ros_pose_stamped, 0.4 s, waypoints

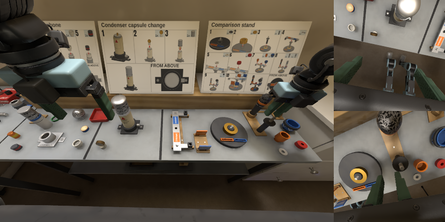R 501 -400 140, 1 1 -100, -12 -99 -1, 23. L 383 199 261, 0 0 -100, 0 -100 0, 110. Base. Head 1 49. Camera 218 1 465, 66 1 -75, 2 -100 0
right_pose: {position: {x: 0.5007, y: -0.3997, z: 0.1399}, orientation: {x: -0.998, y: 0.062, z: -0.006, w: 0.004}}
right_gripper: {position: 0.0235}
left_pose: {position: {x: 0.3831, y: 0.1994, z: 0.2615}, orientation: {x: 1.000, y: 0.000, z: 0.000, w: 0.002}}
left_gripper: {position: 0.1100}
base: {forward: 0.0000, left: 0.0000, turn_left: 0.000}
head: {pan: 0.018, tilt: 0.851}

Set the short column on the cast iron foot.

right_pose: {position: {x: 0.5030, y: -0.4302, z: 0.1086}, orientation: {x: -0.991, y: 0.132, z: -0.005, w: 0.004}}
right_gripper: {position: 0.0627}
head: {pan: 0.021, tilt: 0.850}
